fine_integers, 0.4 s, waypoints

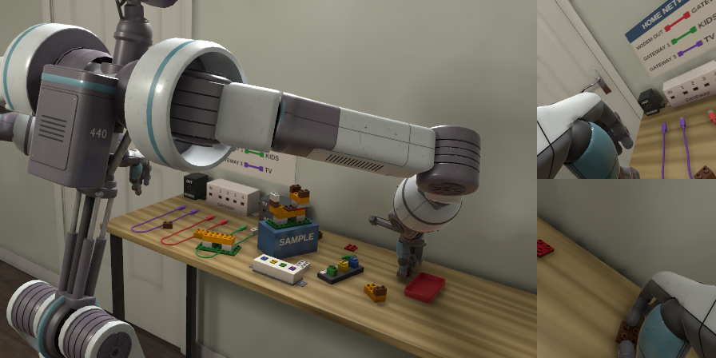R 770 -374 780, 0 0 -100, 100 3 0, 13, tips 24 34 133, 26 80 135, 9 54 87. L 507 454 925, 30 15 -94, -85 -41 -33, 30, tips 21 -33 153, 30 -83 155, 6 -83 155. Base. Camera -745 -894 1547, 79 53 -31, 57 -82 5
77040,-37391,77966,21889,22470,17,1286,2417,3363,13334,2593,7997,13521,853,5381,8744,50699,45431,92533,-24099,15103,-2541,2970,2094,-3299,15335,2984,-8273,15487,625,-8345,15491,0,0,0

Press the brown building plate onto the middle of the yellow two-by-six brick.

77033,-37392,78121,21889,22472,4,0,2414,3560,13213,2595,7724,13430,854,5385,8375,50734,45419,92515,-24100,15104,-2535,2973,2124,-3304,15383,2982,-8294,15492,627,-8361,15498,23,12,0
